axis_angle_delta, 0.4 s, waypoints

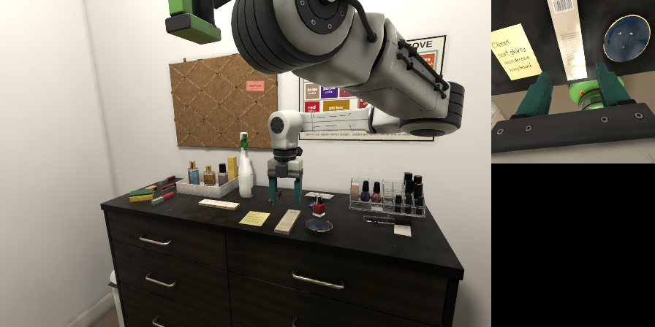R 702 119 90, 0 0 -100, 1 -100 0, 63. Base. Camera 16 -87 361, 88 43 -22, 43 -90 -5

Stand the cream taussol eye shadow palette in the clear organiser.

position: 0.1 0.0 -7.6; rotation: -0.11 0.51 -0.85 0.5; gripper: 5.6
base: 0.0 0.0 0.0
